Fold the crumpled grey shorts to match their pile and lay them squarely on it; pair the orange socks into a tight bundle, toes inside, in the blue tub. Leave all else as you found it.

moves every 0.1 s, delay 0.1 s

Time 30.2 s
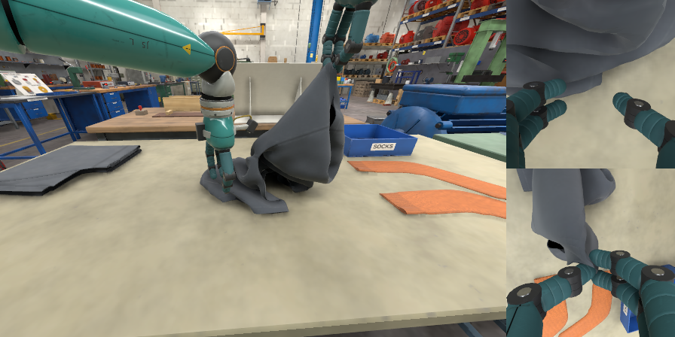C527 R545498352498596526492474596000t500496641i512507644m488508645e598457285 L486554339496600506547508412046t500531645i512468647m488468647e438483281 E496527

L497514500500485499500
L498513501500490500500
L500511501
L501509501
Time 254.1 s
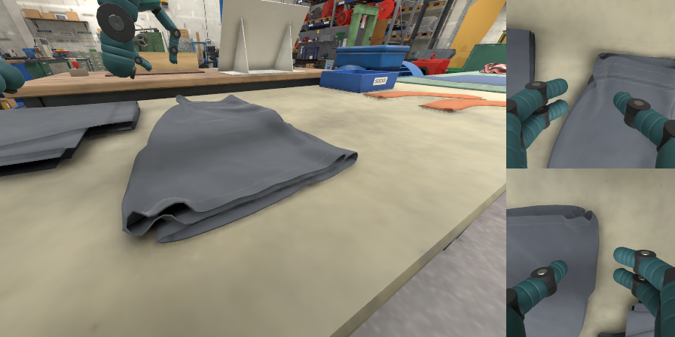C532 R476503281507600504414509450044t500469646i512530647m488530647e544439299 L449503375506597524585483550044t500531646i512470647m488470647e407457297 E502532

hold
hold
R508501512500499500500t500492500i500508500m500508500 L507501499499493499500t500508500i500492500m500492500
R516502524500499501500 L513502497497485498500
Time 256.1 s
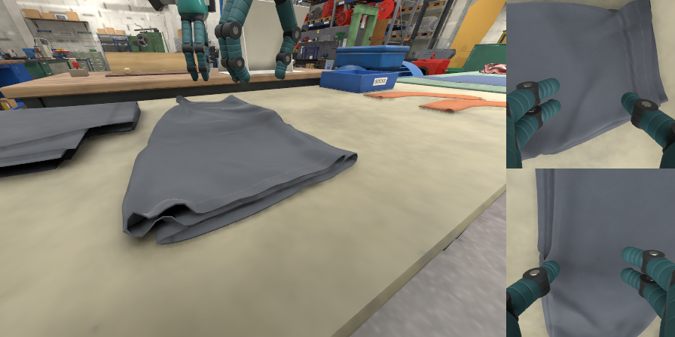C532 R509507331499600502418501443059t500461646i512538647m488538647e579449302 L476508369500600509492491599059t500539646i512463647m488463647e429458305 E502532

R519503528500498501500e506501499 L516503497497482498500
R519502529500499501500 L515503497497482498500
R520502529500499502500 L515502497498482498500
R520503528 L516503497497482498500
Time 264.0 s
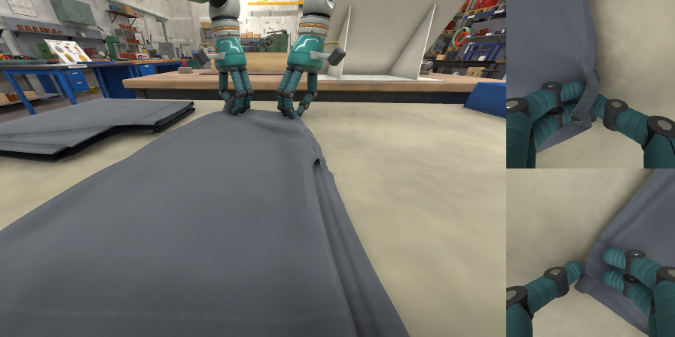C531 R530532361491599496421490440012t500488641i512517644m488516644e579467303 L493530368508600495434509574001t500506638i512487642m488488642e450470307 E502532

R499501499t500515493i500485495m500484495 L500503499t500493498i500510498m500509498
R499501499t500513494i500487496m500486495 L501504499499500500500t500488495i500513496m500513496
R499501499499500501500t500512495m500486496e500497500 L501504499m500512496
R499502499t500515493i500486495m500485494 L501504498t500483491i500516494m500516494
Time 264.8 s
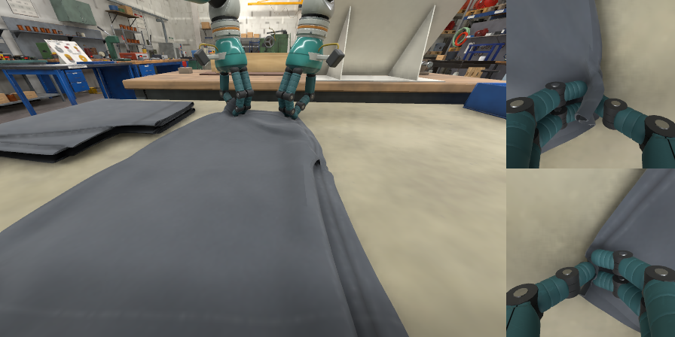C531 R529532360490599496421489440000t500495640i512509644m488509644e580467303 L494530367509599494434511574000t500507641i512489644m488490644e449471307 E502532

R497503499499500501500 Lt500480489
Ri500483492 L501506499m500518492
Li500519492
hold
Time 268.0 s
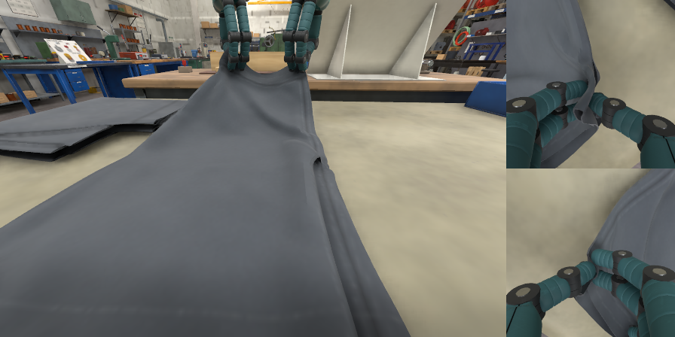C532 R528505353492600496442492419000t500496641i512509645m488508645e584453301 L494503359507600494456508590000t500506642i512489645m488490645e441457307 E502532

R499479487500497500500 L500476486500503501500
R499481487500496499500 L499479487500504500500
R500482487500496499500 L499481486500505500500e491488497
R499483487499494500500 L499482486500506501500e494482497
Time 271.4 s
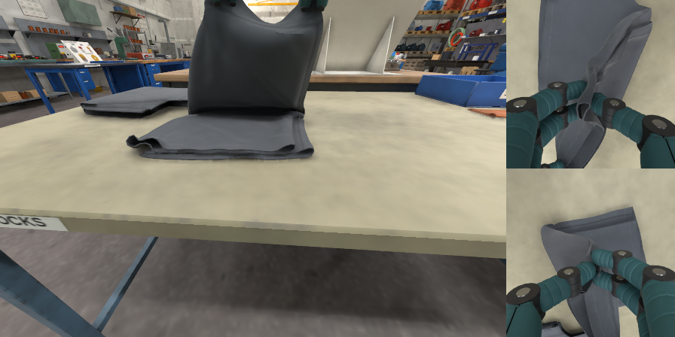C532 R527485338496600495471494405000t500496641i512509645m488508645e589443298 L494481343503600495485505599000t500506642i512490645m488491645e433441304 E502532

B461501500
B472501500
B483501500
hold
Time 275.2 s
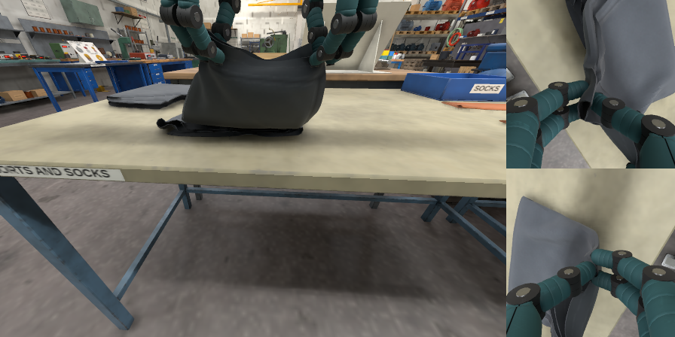C532 R527502321501595531533529410000t500496641i512509645m488507644e601449294 L493500319503595530550472582000t500506642i512491645m488491645e416448300 E502532

R500522492505495498500 L499522491505505501500e498509501
R500522492505495499500 L499523492505505501500e499508501
R500521493505495499500 L500522492505505500500
R500513496 L500514495
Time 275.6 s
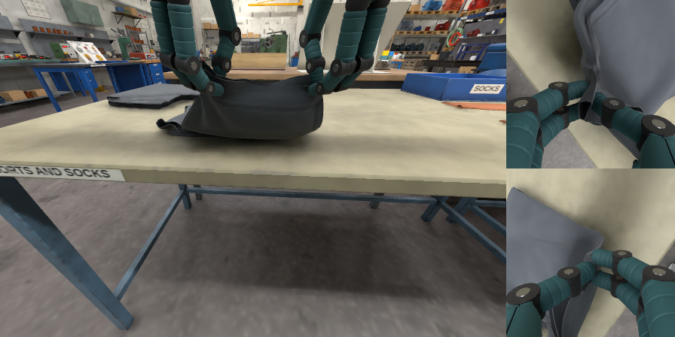C532 R527511317500593537539534415000t500496641i512509645m488507644e602454294 L492509315504593537556467576000t500506642i512491645m488491645e415452300 E502532

R499504498501499500500
R500500500
hold
hold
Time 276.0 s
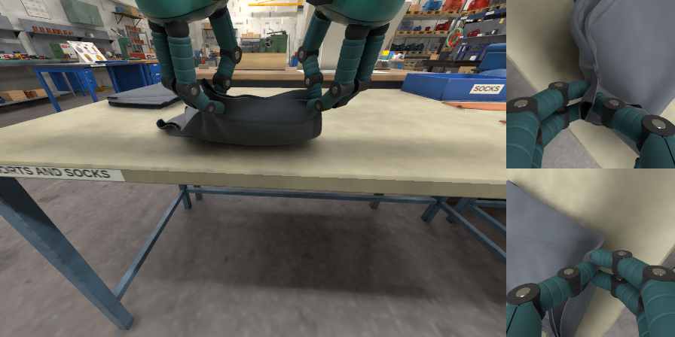C532 R527515316499592540542537417000t500496641i512509645m488507644e603456294 L492513314505592540557465574000t500506642i512491645m488491645e415454300 E502532

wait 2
R501500501
L499500501
hold
L500500500
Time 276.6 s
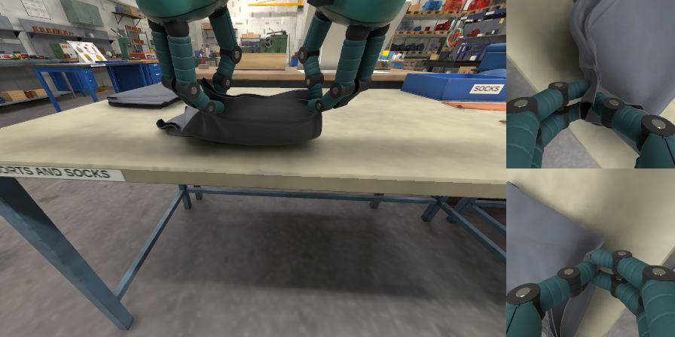C532 R527515316499592540542537417000t500496641i512509645m488507644e603456294 L492513314505592540557465574000t500506642i512491645m488491645e415454300 E502532

hold
R500495504 L501495505
R500487512499501500500 L501487513499498500500
R501482517498502500500 L501481520498497500500
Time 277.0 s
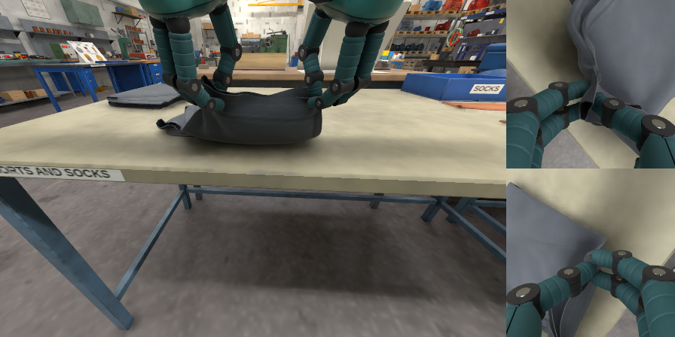C532 R527513318499592540542537417000t500496641i512509645m488507644e603455294 L492511315505592539557465574000t500506642i512491645m488491645e415453300 E502532

R501480519497502500500 L501479522497496500500
R501480519497502500500 L501479521497496500500
R501480519497502500500 L501479521498497500500
R501481519498503500500 L501479521498497500500
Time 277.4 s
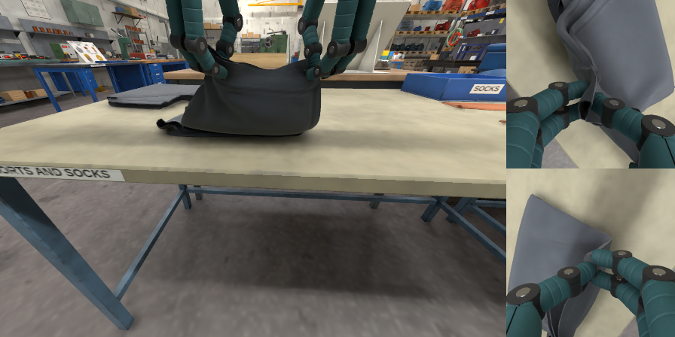C532 R528505326500593536539533414000t500496641i512509645m488507644e602451294 L493502324503593536553468579000t500506642i512491645m488491645e416449300 E502532

R501481519498503500500 L502479521498496500500
R501480519498502500500e494488501 L502479521498496500500
R501480519497502500500 L501479522498496500500e508490501
R501480519498503501500 L501479521498496499500e509490501
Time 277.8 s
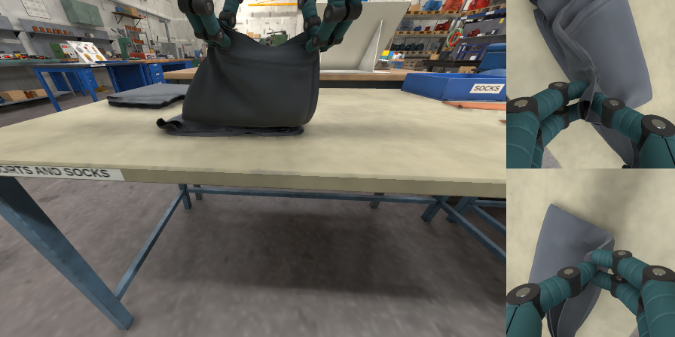C532 R528496334501595532536530411000t500496641i512509645m488507644e600447295 L493493334502595532548471583000t500506642i512491645m488491645e418445301 E502532

R501480518500504502500 L501479521499496499500e509489501
R501481518500505502500 L501480521500495499500
R501481518500505502500 L502479520501494498500
R501481519500506502500 L502479520500494498500
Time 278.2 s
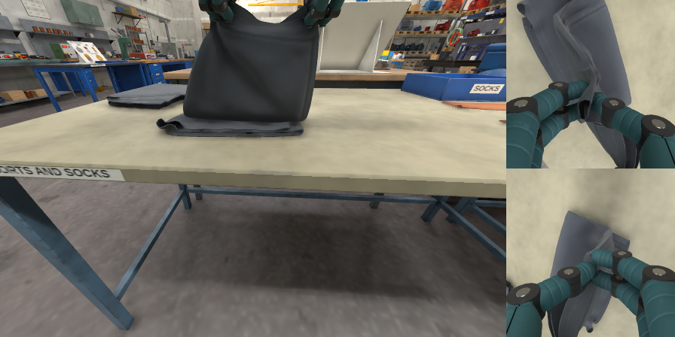C532 R528488342501595530529529409000t500496641i512509645m488507644e597443295 L494484342501595531542471586000t500506642i512491645m488491645e422442301 E502532

R501480519501506501500 L501479520500494498500
R501480519501505501500 L501478520501495498500
R501481518501505502500 L501479520501495499500
R501480518500506502500 L502478521500494499500
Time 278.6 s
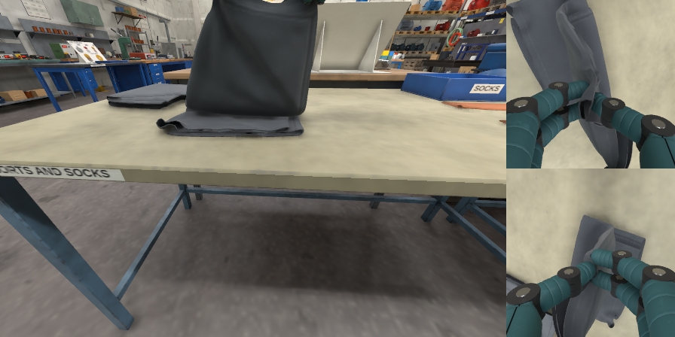C532 R529480350502595531521530407000t500496641i512509645m488507644e592440296 L494475351502595531534470589000t500506642i512491645m488491645e427438301 E502532

R501480519500506502500 L502479521500494498500
R501481519501505502500 L501479521501494498500
R501481518501505502500 L501479520501494498500
R501484520501506502500 L502482521501495498500
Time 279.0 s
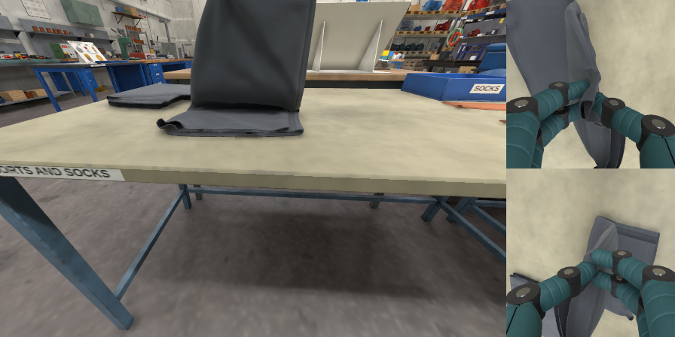C532 R529472358501595531512531406000t500496641i512509645m488507644e587437297 L495466360502595531525470592000t500506642i512491645m488491645e434435302 E502532

R501490523502506501500 L501490524502495498500
R502495526503506501500 L501496526503494499500
R502497526503505502500 L502497526503494498500
R501500524503505502500 L503499525503495498500
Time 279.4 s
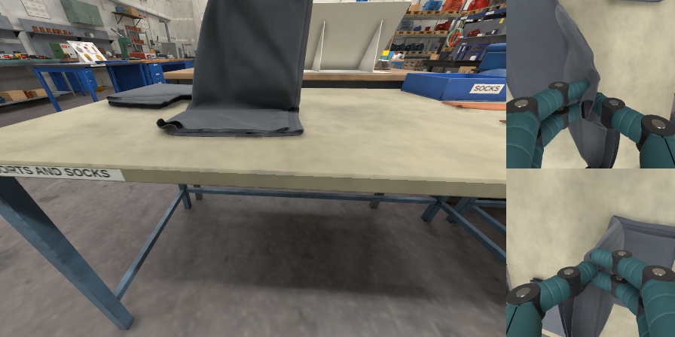C532 R530468368502594533503533406000t500496641i512509645m488507644e580436299 L495462370501594533517467593000t500506642i512491645m488491645e442433302 E502532

R501504523503505502500 L502504523503495498500
R501508522503506502500 L501508522503494498500
R501510522503506502500 L501509522502494498500
R500508511 L501507511
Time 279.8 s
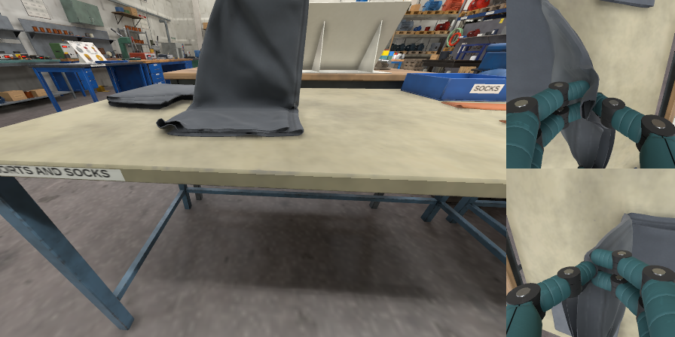C532 R530470378502593536495536407000t500496641i512509645m488507644e574437300 L496464380502593536508464593000t500506642i512491645m488491645e451434303 E502532

R500504493500499499500e509499498 L500503493500502501500
R499501479499495498500e518495497 L498501479499505502500
R499499474498494498500e520496496 L498500474499505502500
R499504475498495498500 L498505474498505502500
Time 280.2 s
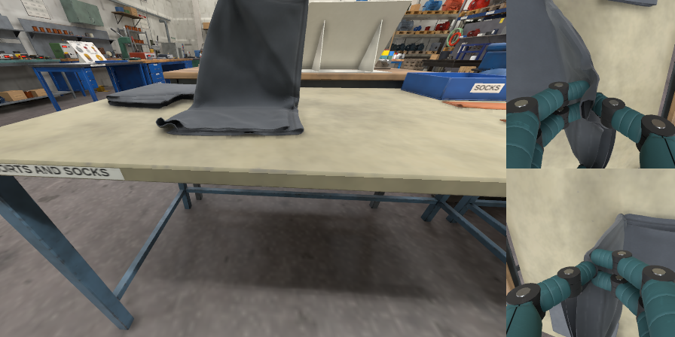C532 R530471375502593536498536407000t500496641i512509645m488507644e576437300 L496465377502593536511464593000t500506642i512491645m488491645e449435303 E502532

R499512478499495498500 L499513476499505502500
R499521479499494498500 L498522477499506502500
R499520480499494498500 L498522478500506502500
R499520480499495498500 L499521478500505502500
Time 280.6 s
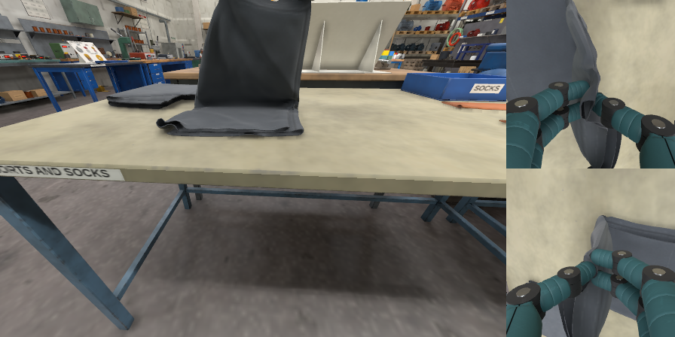C532 R530477365502594535506535407000t500496641i512509645m488507644e584439299 L495472366502594535520465592000t500506642i512491645m488491645e437437303 E502532

R499520479499495498500 L499522477499505502500
R499520479499495498500 L498522477499506502500
R499520480500495498500 L498521478499506502500
R499521480500494498500 L498521478499505502500
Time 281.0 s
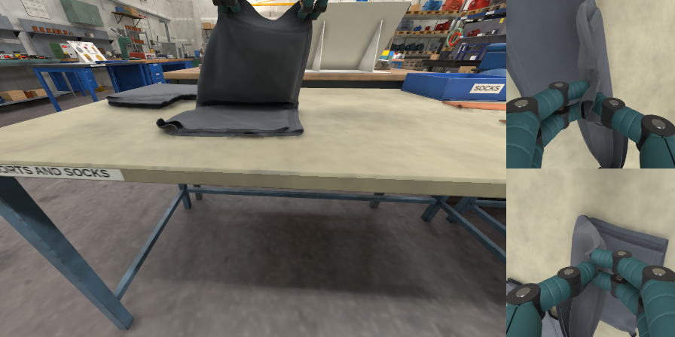C532 R529486356502594535514534407000t500496641i512509645m488507644e591443298 L494482357502594535528466590000t500506642i512491645m488491645e429441303 E502532

R499520479499494498500 L499521478500505502500
R499520479499495498500 L499522478500506502500
R499520480500495498500 L498522477500506502500
R499519482500495498500 L498520479500505502500
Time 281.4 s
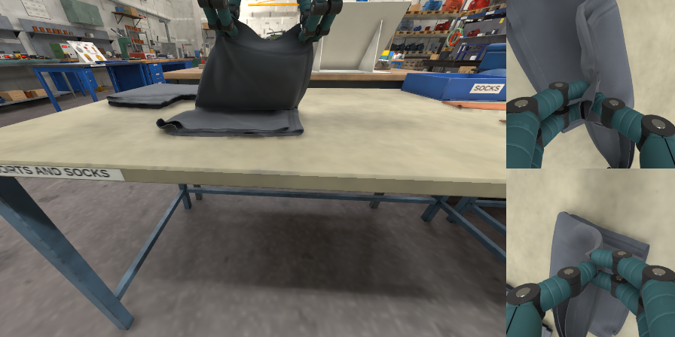C532 R529495347502594535523533409000t500496641i512509645m488507644e595447297 L494491347502594535536467587000t500506642i512491645m488491645e424445302 E502532

R499516483500495498500 L499517482500504502500
R500514485501496498500e505502498 L499515484500504501500e494501498
R500513487501496498500e504501498 L499514485501504501500e493501498
R499513487501496498500 L499513485502504502500
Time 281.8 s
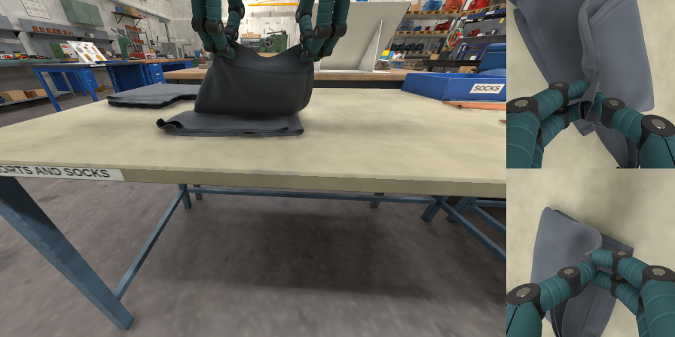C532 R529502340502593536530534411000t500496641i512509645m488507644e598449296 L494498340502593536542467584000t500506642i512491645m488491645e420447301 E502532

R499514486501496498500 L499515485501504502500
R499514486501496498500 L499515485500504502500t500478486
R499514486500496498500 L499514485501504501500
R499513486500496499500 L499514485501504501500
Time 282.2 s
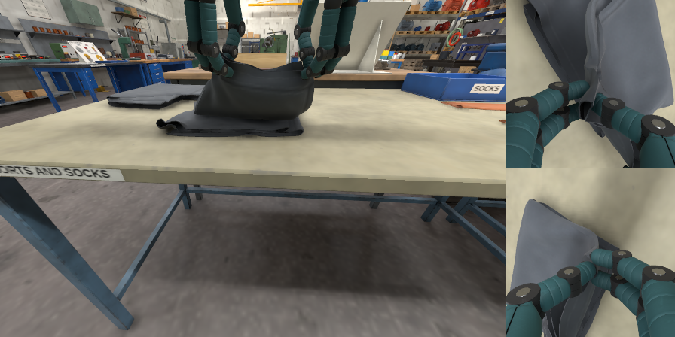C532 R528508335502593538537534413000t500496641i512509645m488507644e600451295 L493505333501593537548467581000t500506642i512491645m488491645e418449301 E502532

R499513486501496499500 L499515485501504502500
R499514487502496498500 L499515485501504502500
R499514487501496498500 L499514485501505502500
R499514486501496498500 L499514485501505502500
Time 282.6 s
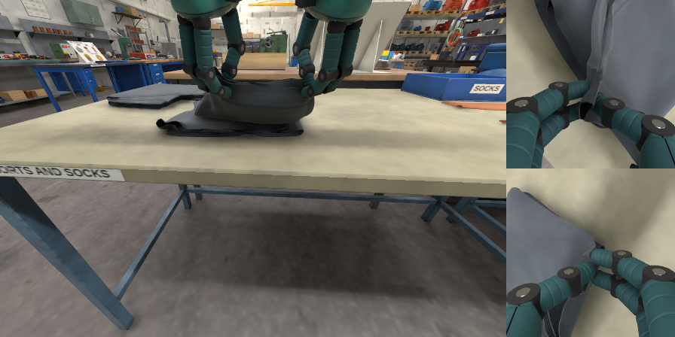C532 R528513329502592539542535416000t500496641i512509645m488507644e601454295 L493511327502592539554466577000t500506642i512491645m488491645e417452301 E502532

R500513486501496498500 L499514484501504501500
R500512487501496498500 L499513485502503501500
R499511489502497499500 L499511488502503501500
R499510491502497499500 L499510490502503501500
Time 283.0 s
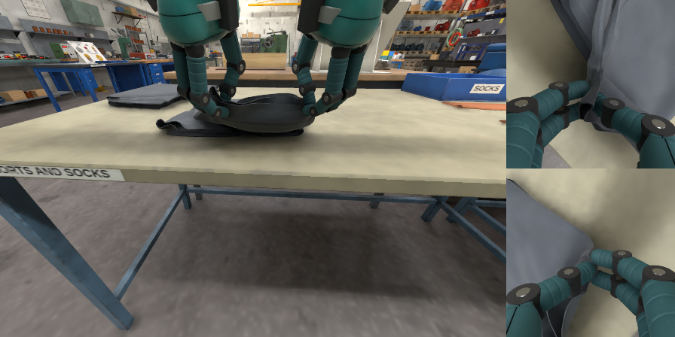C532 R528519323502591541548535420000t500496641i512509645m488507644e601456295 L493517321502591541559465573000t500506642i512491645m488491645e417455301 E502532

R499509492502497498500 L499510491502503501500
R499509491502498498500 L500509490502503501500
R500509491502498499500 L500509490502502501500
R500509491502498499500 L500509490502502502500e506502502
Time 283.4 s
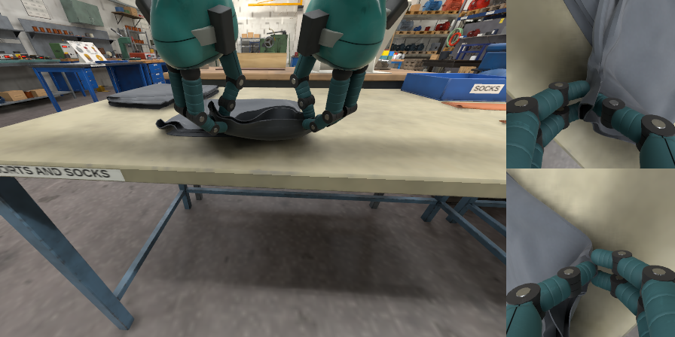C532 R527523319502590544552536423000t500496641i512509645m488507644e600459296 L493521317503590544562464569000t500506642i512491645m488491645e417458302 E502532

R500509491502497498500 L500510490503503502500
R499507493502498498500 L499507492
R500504497
hold
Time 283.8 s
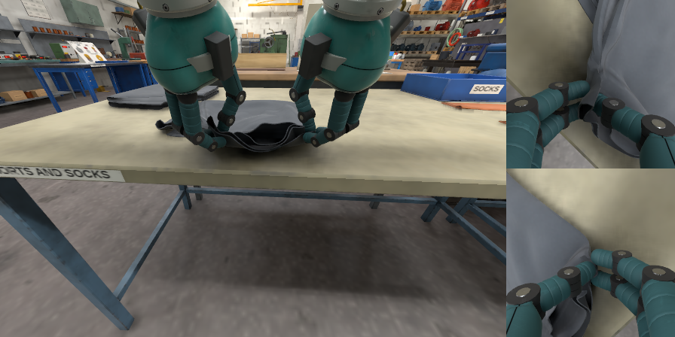C532 R527526316503588547555538425000t500496641i512509645m488507644e599461296 L492525313502588547565463566000t500506642i512491645m488491645e419460302 E502532

hold
R500500500
L500500500
R500501499 L499501499
R501502498 L498502498
R501503497 L497503498
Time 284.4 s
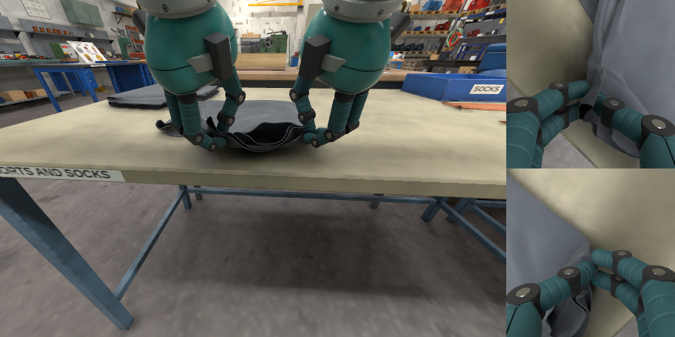C532 R527526316503588547555538425000t500496641i512509645m488507644e599461296 L492525313502588547565463567000t500506642i512491645m488491645e419460302 E502532

R501503497 L496503498
R501504498 L496503498
R501504498t500519489i500481490m500483491 L496502498t500479487i500518491m500518491
R502502498t500515492i500484493m500486494 L497501498t500482490i500515493m500515493
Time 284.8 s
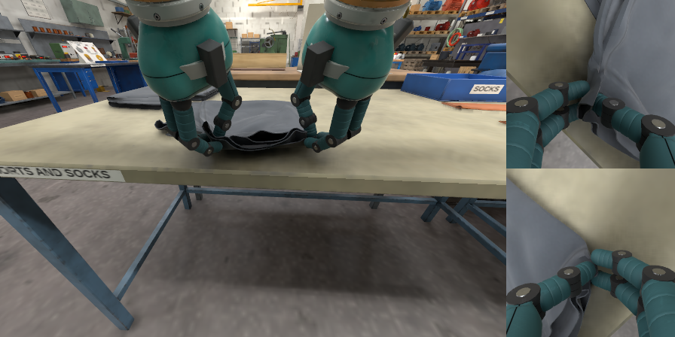C532 R527528315503588547555538425000t500496641i512509645m488507644e599462296 L491526313502588547565463566000t500506642i512491645m488491645e418461302 E502532

R502501498t500513493i500486493m500487494 L498501498t500483491i500514494m500514494
R502500499500500500500t500509496i500489495m500490496 Lt500487493i500511495m500511495
R501500499t500500501i500497498m500499499 L498501499t500498499i500503499m500503499
R501500499t500490504i500505501m500506502 Lt500508502i500495501m500495501
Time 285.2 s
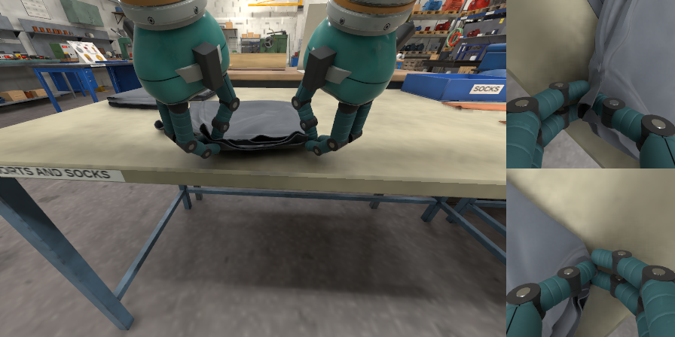C532 R528528314502588547555538425000t500496641i512509645m488507645e600463296 L490527312503588547565463566000t500506643i512491645m488491645e417461302 E502532

R501501499t500489504m500507502 L498500498t500509503i500494502m500494502
R501501499t500485503i500509502m500511502 L499500498t500512503i500491502m500491502
R501500499t500494501i500504501m500505501 L499500499t500508502i500494501m500495501
R501500499t500494500i500507500m500506500 Lt500506500i500494500m500494500
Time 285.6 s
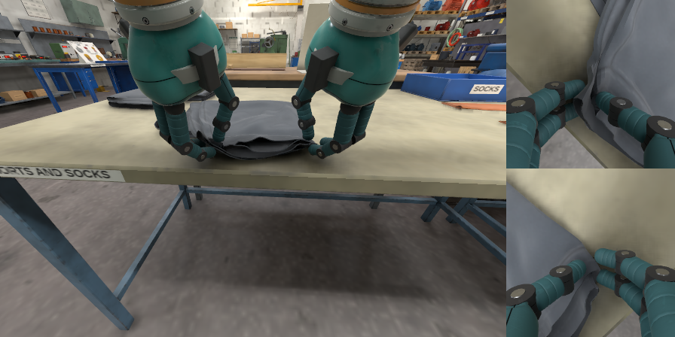C532 R528529314502588547555538425011t500485645i512513646m488514647e600463296 L490527311502588547565463566012t500515645i512486647m488486647e417461302 E502532

Rt500499500i500503500m500502500 L499500499t500501500i500498500m500498500
Rt500496500i500505500m500504500 Lt500502500i500497500m500497500
Lt500502500m500498500
hold
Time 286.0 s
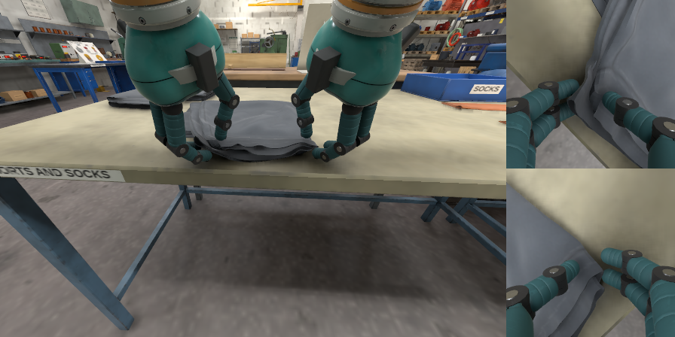C532 R528529313502588547555538425022t500479646i512519646m488519647e600463296 L489527311502588547565463566023t500520646i512480647m488481647e416461301 E502532

hold
R500500499
hold
R500500500
Rt500499500i500502500m500501500 Lt500501500i500499500m500498500
R502500498499500500500 L498500498499500500500
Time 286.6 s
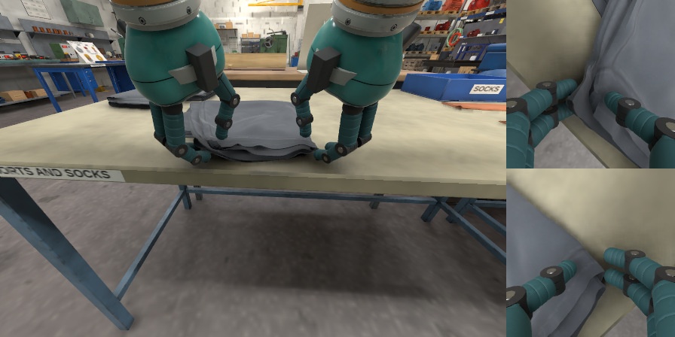C532 R528529313502588547555538425026t500478646i512521647m488521647e600463296 L489527311502588547565463567026t500522646i512479647m488479647e416461301 E502532

R504500494497500500500 L495501495497500500500
R505500492495500500500 L493501493495500500500
R504500492495500501500 L493500493495500500500
R504501492495500501500 L493500493496500501500
